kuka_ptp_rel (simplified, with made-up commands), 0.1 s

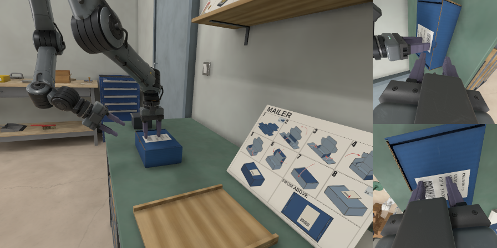R joints 15 2 -41 58 -23 -65 -15, 399 -38 86, 3 -1 -100, 97 -23 3, 47. L joints 7 9 -107 67 69 -34 -49, 254 -25 132, 80 -18 -58, -56 13 -82, 40. Torso joints 759. Base. Camera 10 -796 395, 58 76 -29, 81 -59 6

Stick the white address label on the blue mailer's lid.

R: PTP_REL {A1 0.13, A2 -0.10, A3 -0.09, A4 -0.36, A5 0.11, A6 0.21, A7 -0.05}
